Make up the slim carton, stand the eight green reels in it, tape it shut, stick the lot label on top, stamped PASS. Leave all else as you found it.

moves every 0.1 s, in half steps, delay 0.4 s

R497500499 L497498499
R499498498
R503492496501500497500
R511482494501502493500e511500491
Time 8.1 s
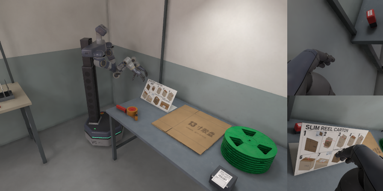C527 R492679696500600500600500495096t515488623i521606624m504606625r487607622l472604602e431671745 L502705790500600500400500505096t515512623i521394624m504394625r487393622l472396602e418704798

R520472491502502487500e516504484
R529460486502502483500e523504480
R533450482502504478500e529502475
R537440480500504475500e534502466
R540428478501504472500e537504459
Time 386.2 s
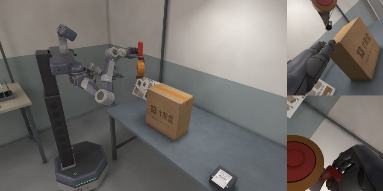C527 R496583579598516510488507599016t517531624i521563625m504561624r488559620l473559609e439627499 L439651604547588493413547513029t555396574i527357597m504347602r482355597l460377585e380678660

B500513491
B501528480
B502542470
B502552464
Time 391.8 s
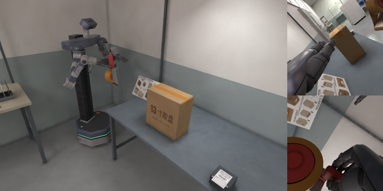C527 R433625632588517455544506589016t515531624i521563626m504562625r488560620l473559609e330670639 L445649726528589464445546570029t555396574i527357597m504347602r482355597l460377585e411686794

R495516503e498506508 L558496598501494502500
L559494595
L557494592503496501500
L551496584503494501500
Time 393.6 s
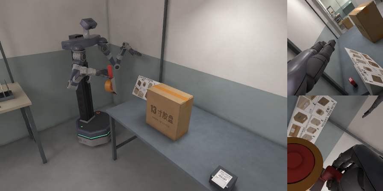C527 R430647633593518467532507594016t515531624i521563626m504562625r488560620l473559609e328682657 L478647778529590469438543566029t555396574i527357597m504347602r482355597l460377585e416680812

R518514504506516506500
R536528508510528510500
R550538509512538514500 L498500501
R559544508515542515500
R561546507518546515500
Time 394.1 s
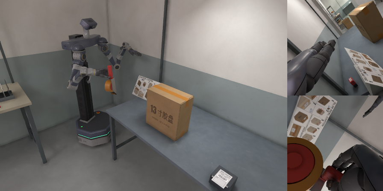C527 R431648633591519464536506593016t515531624i521563626m504562625r488560620l473559609e329683658 L478647778529590469438543566029t555396574i527357597m504347602r482355597l460377585e416680812

R557548505519546514500
R554550498520546512500i500487495r501495498l501500500
R551554493522546511500
R550556491523546508500
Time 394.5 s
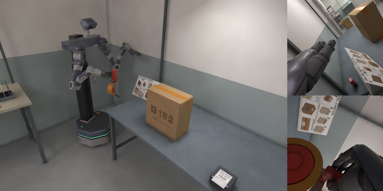C527 R442658633575533443560502580016t515531624i521563626m504562625r488560620l473559609e336685662 L478647778529590469438543566029t555396574i527357597m504347602r482355597l460377585e416680812

R546556488524546507500
R542556489524546507500
R535556485525546504500
R528556485525546500500
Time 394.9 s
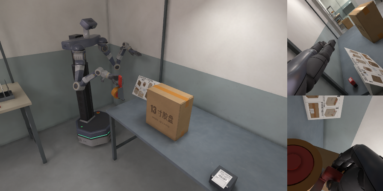C527 R453671631548550428584498555016t515530624i521562625m504561625r488560620l473559609e346686662 L478647778529590469438543566029t555396574i527357597m504347602r482355597l460377585e416680812

R523556483525546500500
R520556482525546500500r501496498l499499500
R515550482524546498500
R509544484525544495500
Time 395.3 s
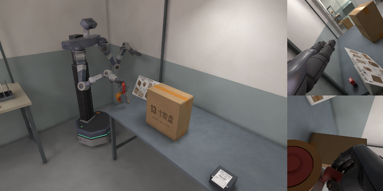C527 R461684628521565427597494522016t514530624i521562625m504561625r488560619l473559609e358684661 L478647778529590469438543566029t555396574i527357597m504347602r482355597l460377585e416680812

R501536486527544494500t494527489r500497499
R495532487526546493500
R494530489526546493500
R493532488526544493500t497528489i499490497r500497499l500497499
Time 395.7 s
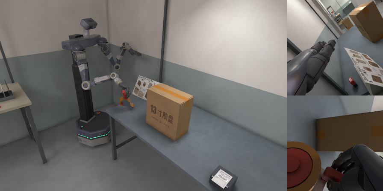C527 R465696625500577436599492490016t514530624i521562625m504561625r489560619l473559609e365682661 L478647778529590469438543566029t555396574i527357597m504347602r482355597l460377585e416680812

R491530489522544490500e523488496
R488528491521546488500t499529488i499491497l501497499
R484526493520546487500
R481528494519546485500
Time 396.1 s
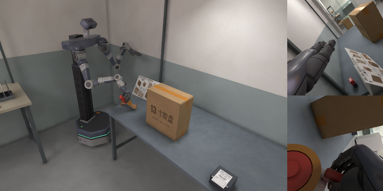C527 R464705622484589457587493452017t511529624i521560624m504561624r489561619l472561609e374679662 L478647778529590469438543566029t555396574i527357597m504347602r482355597l460377585e416680812

R479530495517546486500t501529489
R482530496517546486500
R483528502514548483500 L497498499
R487526509508548482500
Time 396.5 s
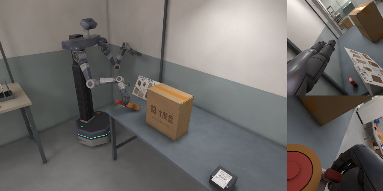C527 R461713621482596479565496424017t511529624i520560624m504561624r488561619l471560609e376679663 L478647778529590469438543566029t555396574i527357597m504347602r482355597l460377585e416680812

R488526516505548484500t503530489
R487526518504548482500
R490526519502548483500
R491526521501546486500
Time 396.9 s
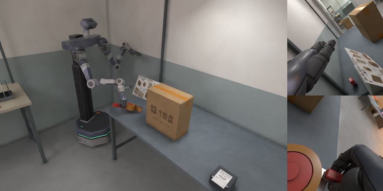C527 R458720621490599495534499406017t511529624i520560624m504561624r488561619l471560609e377680666 L478647778529590469438543566029t555396574i527357597m504347602r482355597l460377585e416680812

R494518519499538487500
R497514515499532489500t504530489i500492498
R498512513499528494500
R501510513499526494500
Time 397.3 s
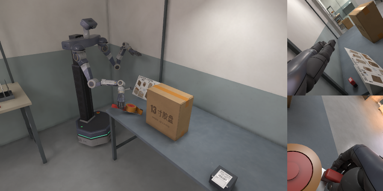C527 R457726626502600499499499400017t511529624i520560624m504561624r488561619l471560609e378680670 L478647778529590469438543566029t555396574i527357597m504347602r482355597l460377585e416680812

R501510513501526493500
R500510512499526494500t505530488i500491497r500497499l502497499
R500510512499524494500
R500510512499522494500
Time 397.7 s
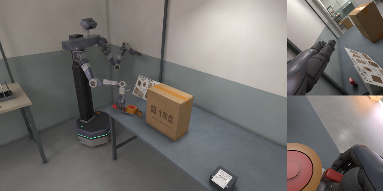C527 R457730629509600496478498403017t512529625i520560625m504561624r488561619l472560609e380680672 L478647778529590469438543566029t555396574i527357597m504347602r482355597l460377585e416680812

R500508509498518496500
R497504504499512498500
R496500502500506500500
R497500499t505529489l501497499
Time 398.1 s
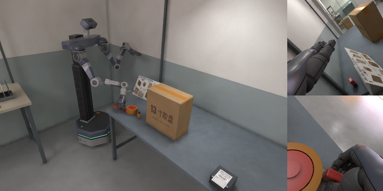C527 R457733632514599492458499409017t513529624i521560625m504561625r488562619l472561609e384678674 L478647778529590469438543566029t555396574i527357597m504347602r482355597l460377585e416680812

hold
hold
hold
hold
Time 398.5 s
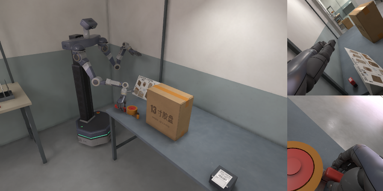C527 R458734633515598490452499412016t513530624i521561625m504561625r488562620l472561609e386677675 L478647778529590469438543566029t555396574i527357597m504347602r482355597l460377585e416680812

hold
R499498498
Rt504528489i499488496l500499500
hold
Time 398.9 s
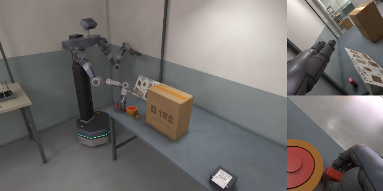C527 R458734633515598490451499413017t514530624i521562625m504562625r488561619l473560609e386677675 L478647778529590469438543566029t555396574i527357597m504347602r482355597l460377585e416680812

R497498499
hold
Rt502515496i500494498m500496498r500499500
Rt499500500i501500500m500499500r500501500l500501500
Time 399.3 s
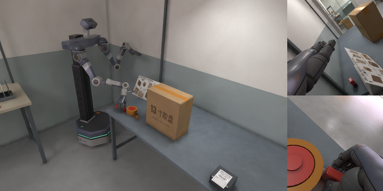C527 R458734632514598490451498413016t515530624i521562625m504562625r488561619l473560609e386677674 L478647778529590469438543566029t555396574i527357597m504347602r482355597l460377585e416680812

Rt500498500i500501500m500501500r500502500l500502500
Rt500498500i500503500m500503500r500503500l500503500
Rt500497500i499504500m500504500r500504500l500504500
Rt500493500i500508500m500508500r500509501l500510500
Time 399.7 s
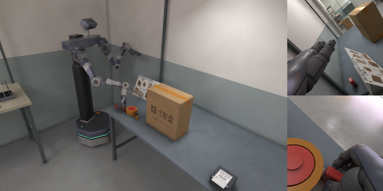C527 R458734632514598490451498413018t515530625i521563625m504562625r488561620l473560609e386677674 L478647778529590469438543566029t555396574i527357597m504347602r482355597l460377585e416680812

Rt500486500i500515500m500513500r500513502l499515501
R497500499499500498500t500482500i500518500m500515500r500519502l499522501
Rm500515500l500517500
Ri500507500r499509500
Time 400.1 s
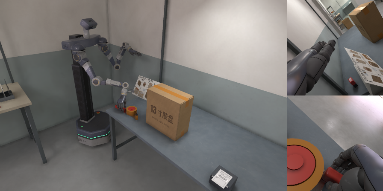C527 R458734632514599490451499413027t515525625i520568625m504567625r488566620l473565609e386677674 L478647778529590469438543566029t555396574i527357597m504347602r482355597l460377585e416680812

Rl501503499
hold
hold
hold
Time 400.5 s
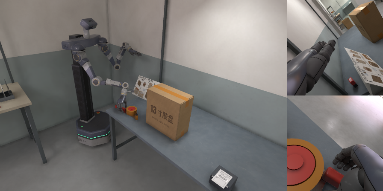C527 R458734632515598490451498413060t515509625i521585626m504583625r488584622l472586610e386677674 L478647778529590469438543566029t555396574i527357597m504347602r482355597l460377585e416680812

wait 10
R498496501
R498490501
R497480499
R497466499
R496452502
R491440505
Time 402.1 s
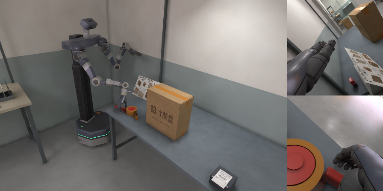C527 R458733632515598490451498413064t515507625i521586626m504586625r487586621l473588609e386677675 L478647778529590469438543566029t555396574i527357597m504347602r482355597l460377585e416680812

R487432509e495500491
R485428515
R484438513
R487456509
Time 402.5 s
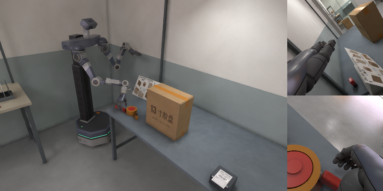C527 R457725633515598490451498413064t515507625i521586626m504586625r487586621l473588609e385678674 L478647778529590469438543566029t555396574i527357597m504347602r482355597l460377585e416680812

R492476507
R496490502
hold
hold
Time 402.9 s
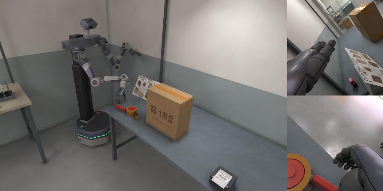C527 R455711635515598490451499413064t515507625i521586626m504586625r487586621l473588609e384678673 L478647778529590469438543566029t555396574i527357597m504347602r482355597l460377585e416680812

hold
B500498501
B501492503
B502484506
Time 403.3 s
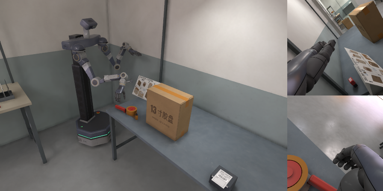C527 R454709636515598490451498413064t515507625i521586626m504586625r487586621l473588609e384678673 L478647778529590469438543566029t555396574i527357597m504347602r482355597l460377585e416680812

B502475509
B503467512
B504460515
B505453518
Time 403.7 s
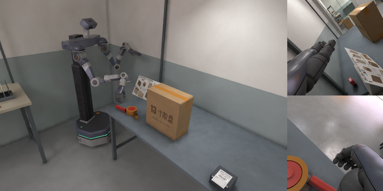C527 R454708635515598490452498412064t515507625i521586626m504586625r487586621l473588609e384678672 L478647778529590469438543565029t555396574i527357597m504347602r482355597l460377585e415680810

B505447520
B506442522
B506438523
B507435524
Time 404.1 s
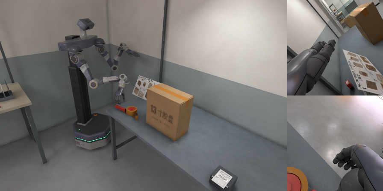C527 R455709622515598491456498410064t515507625i521586626m504586625r487586621l473588609e382678656 L471647765531590470435543562029t555396574i527357597m504347602r482355597l460377585e407680795

B507433525
B508432526
B508431526
B507432526
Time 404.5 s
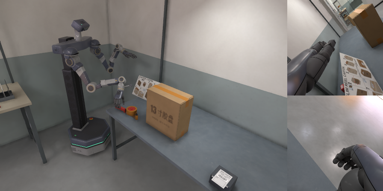C527 R456709604516598492462498407064t515507625i521586626m504586625r487586621l473588609e382678632 L462647748533590473430543558029t555396574i527357597m504347602r482355597l460377585e396680773

B507434525
B507438524
B506441522
B505446520
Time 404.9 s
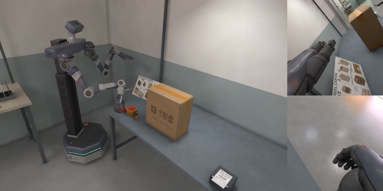C527 R460709584517598493470498405064t515507625i521586626m504586625r487586621l473588609e383678606 L454647728535590476426543552029t555396574i527357597m504347602r482355597l460377585e386680748

B505452518
B504459516
B503466513
R497498504500500500500 B503473510
